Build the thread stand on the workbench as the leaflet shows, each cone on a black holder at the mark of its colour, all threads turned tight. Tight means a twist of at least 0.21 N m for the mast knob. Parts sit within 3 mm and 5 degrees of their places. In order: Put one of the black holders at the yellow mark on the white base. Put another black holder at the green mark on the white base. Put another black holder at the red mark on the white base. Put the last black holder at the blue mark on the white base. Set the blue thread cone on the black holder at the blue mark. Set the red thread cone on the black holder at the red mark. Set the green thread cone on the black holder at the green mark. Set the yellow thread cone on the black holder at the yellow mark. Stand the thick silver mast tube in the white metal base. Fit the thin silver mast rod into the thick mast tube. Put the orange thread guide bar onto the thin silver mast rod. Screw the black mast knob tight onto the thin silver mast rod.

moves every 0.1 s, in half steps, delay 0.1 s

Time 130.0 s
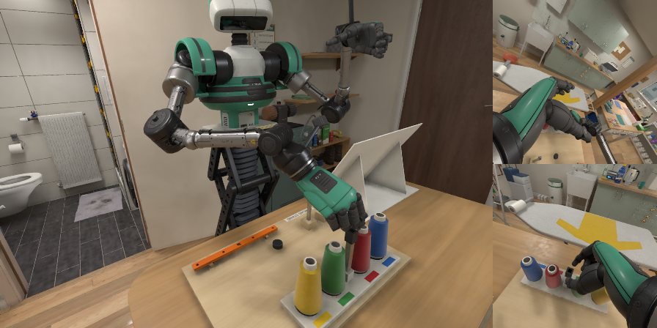C520 R548572351537590523552501414016t515525625i516569626m506543574r490541566l479539560e446535408 L569484408430528434430497572096t515512623i521394624m504394625r487393622l472396602e598540506

R478514612499498502500
R477516616
R477518616e446508525
R478518614
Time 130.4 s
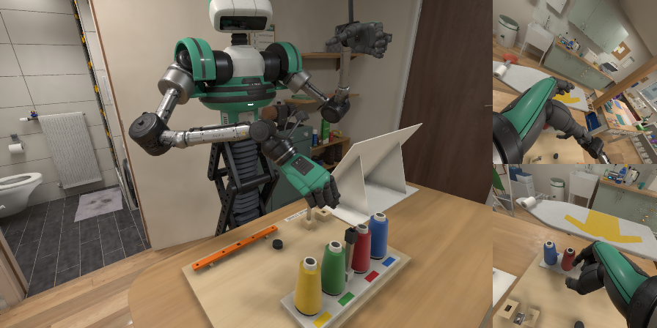C520 R544574373536591522552500415016t515525625i516569626m506543574r490541566l479539560e434538413 L568484408430528434431497572096t515512623i521394624m504394625r487393622l472396602e598540506

R480516604
R484516591
R494524562499498502500
R505530536
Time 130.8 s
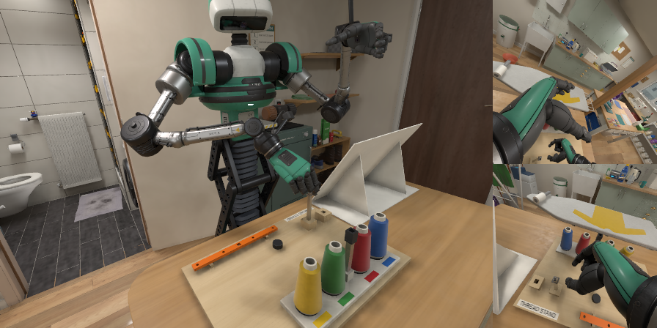C520 R540578396536591522552500415016t515525625i516569626m506543574r490541566l479539560e425541420 L568484408430528434430497572096t515512623i521394624m504394625r487393622l472396602e598540506

R506522516
R503508505
hold
hold
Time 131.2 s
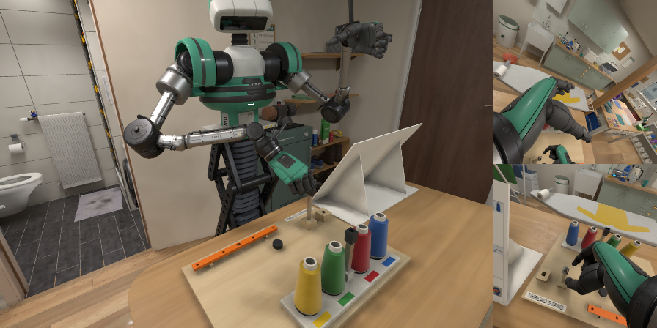C520 R541582399535591522553500415016t515525625i516569626m506543574r490541566l479539560e426543421 L569484408430528434430497572096t515512623i521394624m504394625r487393622l472396602e598540506

R505516503
R512532507
R516538510
R514532508
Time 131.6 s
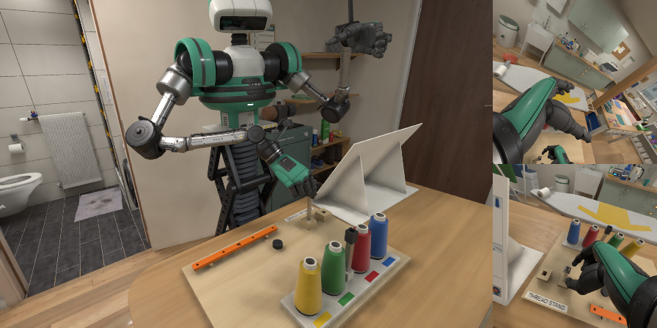C520 R543587400535591522553500415016t515525625i516569626m506543574r490541566l479539560e428545422 L568484408430528434430497572096t515512623i521394624m504394625r487393622l472396602e598540506

R509518505
hold
hold
hold
R499500502t500506500i500493500
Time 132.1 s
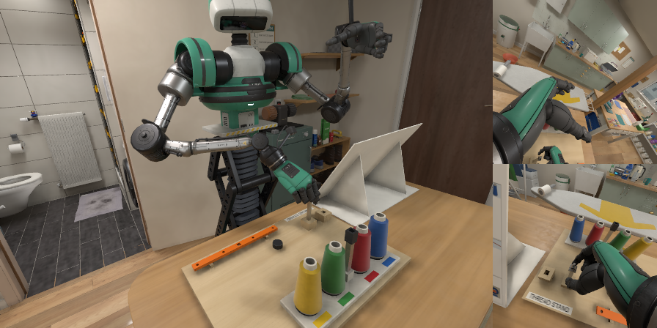C520 R544590401535591522553500415016t515525625i516569626m506543574r490541566l479539560e429547423 L568484408430528434430497572096t515512623i521394624m504394625r487393622l472396602e598540506

R499502502
Rt500505500i500493500
R500502500t500505500i500493500
Rt499505500i500493500
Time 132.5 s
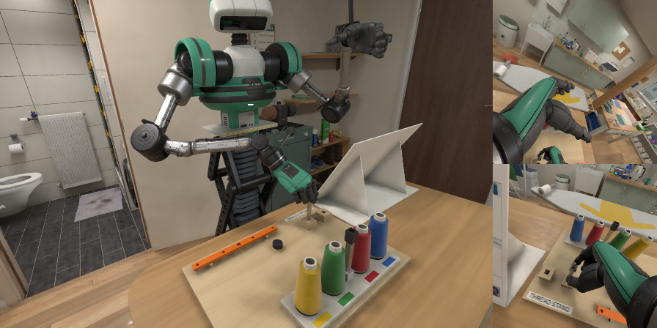C520 R544590401535591522553500415006t515531625i516561626m506543574r490541566l479539560e429547423 L568484408430528434430497572096t515512623i521394624m504394625r487393622l472396602e598540506

Rt500505500i501492500
Rt500505500i501493499
Rt500503499
Rt501509497i502490496m500500498r500500498l500500498
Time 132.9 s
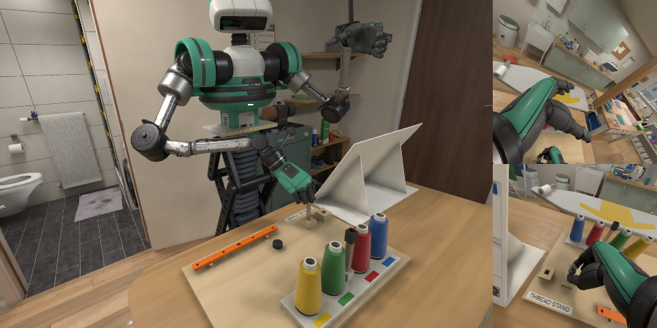C520 R544590401535591522553500415000t515535625i516555627m506543574r490541566l479539560e429547423 L568484408430528434430497572096t515512623i521394624m504394625r487393622l472396602e598540506

Rt501514495i502486494m500500497r500500497l500500497
Rt502516494i503485494m500500497r500500497l501500497
Rm500500497r500500497l501501497
Ri502485494m500500497r500500497
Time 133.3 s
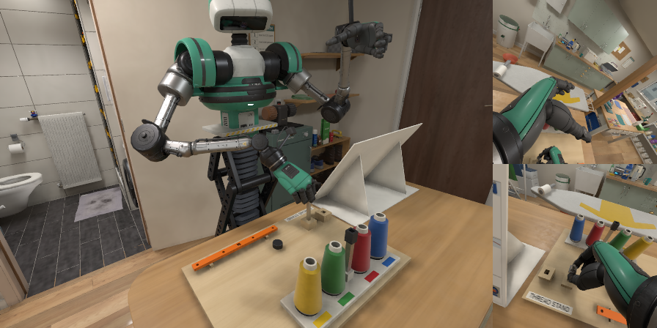C520 R544591401535591522553500415000t515536624i518555626m506544571r490541563l479539557e429547423 L568484408430528434430497572096t515512623i521394624m504394625r487393622l472396602e598540506

Rt502513495m500500497r500500497l500500498
R499496502m500500497r500500497l500500498
R500480500
R500462500m500500497r500501497l500501498
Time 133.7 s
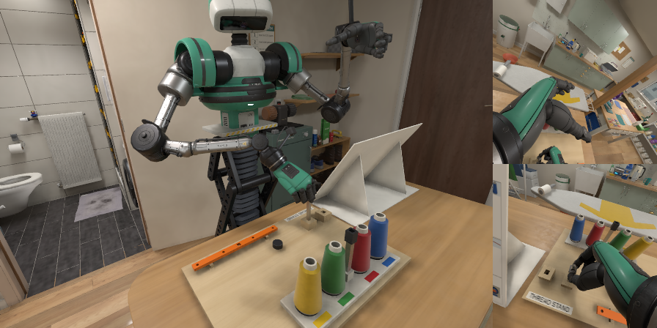C520 R544590401535591522553500415000t515536624i516554626m507544567r490541559l479540554e429547423 L568484408430528434430497572096t515512623i521394624m504394625r487393622l472396602e598540506

R500446500
R501440498502500501500m500500497l500501498
R504440486e506480477
R505446472m500501498r500501499l500501499e511478474
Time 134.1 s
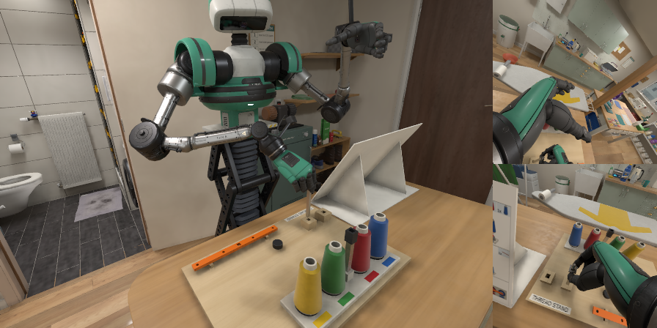C520 R544579401535591522553501415000t515536624i516554626m507544564r490541557l478541552e430544420 L568484408430528434430497572096t515512623i521394624m504394625r487393622l472396602e598540506

R510452449
R513456427
R516458411500498500500
R516456401
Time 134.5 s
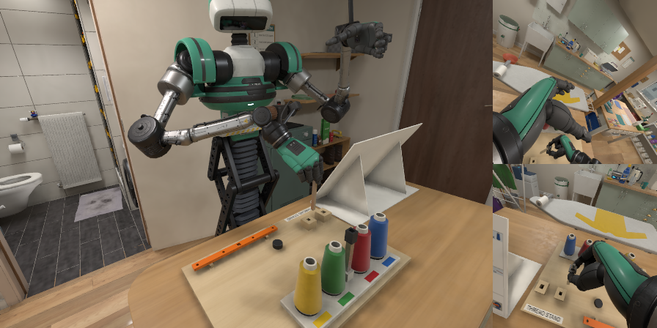C520 R546569389535591523553501415000t515536624i516554626m507545563r490542556l478542551e434539414 L568484408431528434430497572096t515512623i521394624m504394625r487393622l472396602e598540506

R517456399
R518456401498500501500
R518456401
R518456403
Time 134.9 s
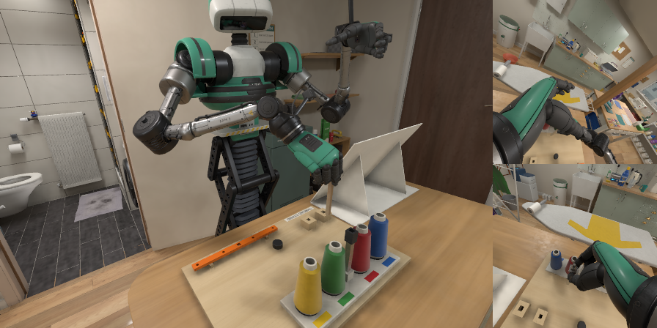C520 R550559368534591523554501416000t515536624i516554626m507545563r490542556l478542551e444534408 L568484408431528434430497572096t515512623i521394624m504394625r487393622l472396602e598540506

R515462413500498500500
R511470428
R507490452
R503506472498502499500
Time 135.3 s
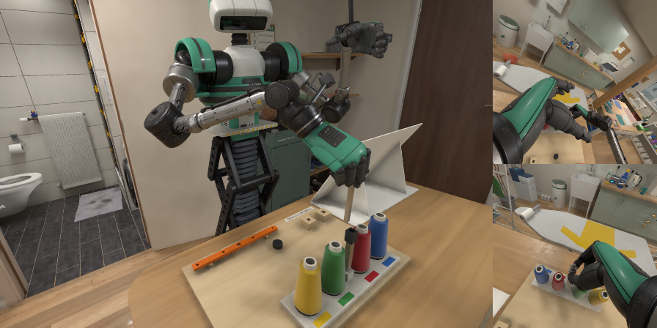C520 R552553352534591524555502416000t515536624i516554626m507545563r490542556l478542551e451530404 L568484408431528434430497572096t515512623i521394624m504394625r487393622l472396602e598540506

R501510488
hold
hold
hold
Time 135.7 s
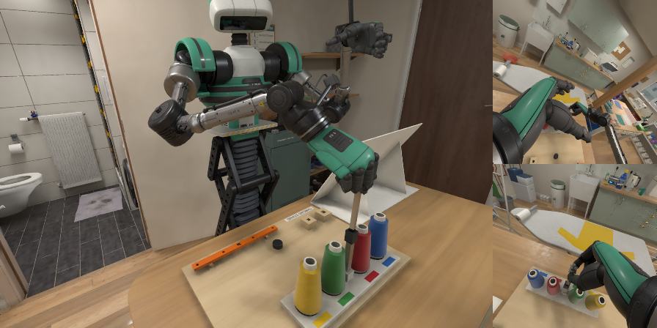C520 R552554348534591524554501416000t515536624i516554626m507545563r490542556l478542551e453529404 L568484408430528434430497572096t515512623i521394624m504394625r487393622l472396602e598540506

hold
R501500502
R501502502
R501504502
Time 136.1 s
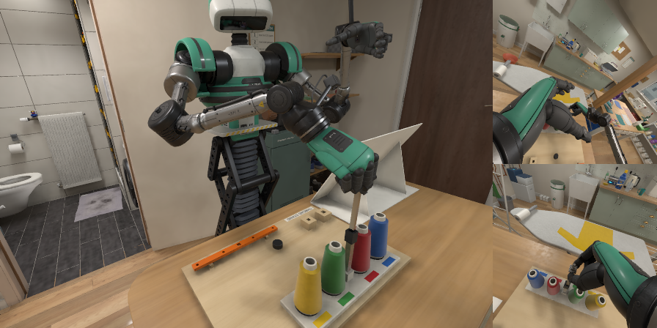C520 R552554349534591523554501416000t515536624i516554626m507545563r490542556l478542551e453529404 L568484408430528434430497572096t515512623i521394624m504394625r487393622l472396602e598540506

R499506502
R499506502t504514495r500501499
R500506500
R500506500
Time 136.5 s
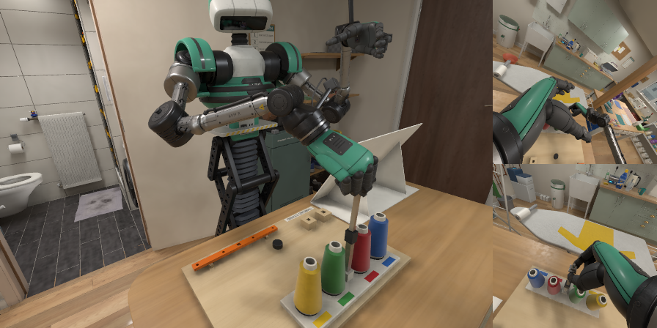C520 R552555349534591523554501416000t515536624i516554626m507545563r490543556l478542551e453530404 L568484408430528434430497572096t515512623i521394624m504394625r487393622l472396602e598540506

R500508500
R500510500
R500510500
R500510500
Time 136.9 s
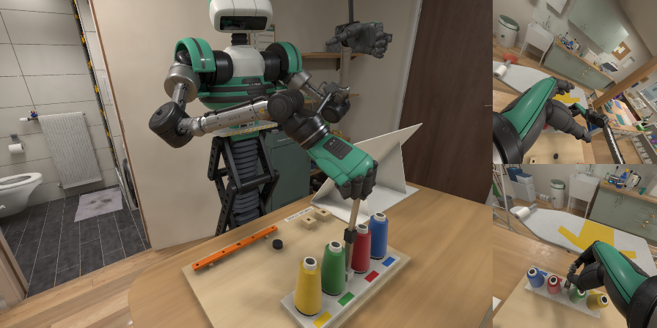C520 R553558349534591523554501416000t516536624i516554626m507545563r490543556l478542551e453531405 L568484408430528434430497572096t515512623i521394624m504394625r487393622l472396602e598540506

R499508502
R499508502t501514495
R500510500
R500510500
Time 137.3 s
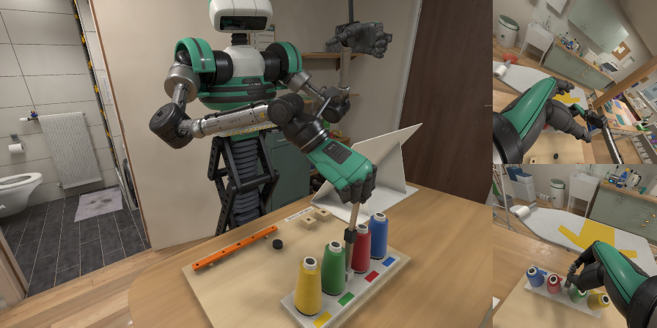C520 R553560349534591523554501416000t516536624i516554626m507545563r490543556l478542551e453531405 L568484408430528434430497572096t515512623i521394624m504394625r487393622l472396602e598540506

R500508500
R500508500
R500498500
hold
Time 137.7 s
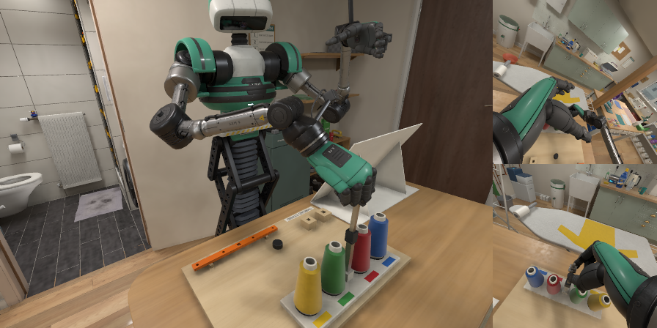C520 R553560349534591523554501416000t516536624i516554626m507545563r490543556l478542551e453532405 L568484408430528434430497572096t515512623i521394624m504394625r487393622l472396602e598540506

hold
hold
hold
hold
Rt501508498i502491497
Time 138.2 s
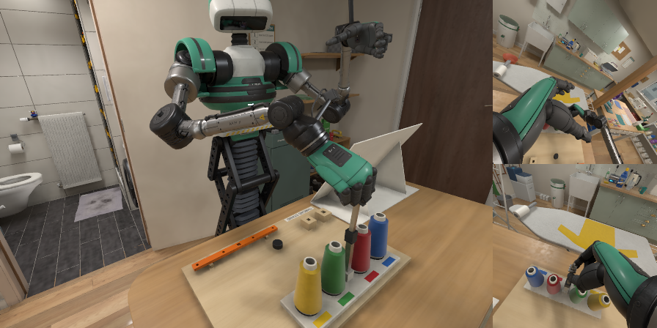C520 R553560349534591523554501416000t516536624i516554626m507545563r490543556l478542551e454532405 L568484408430528434430497572096t515512623i521394624m504394625r487393622l472396602e598540506

Rt500501500i500498500
Rt500499500i500501500
Rt500499500i500501500
Rt500499499i500502499
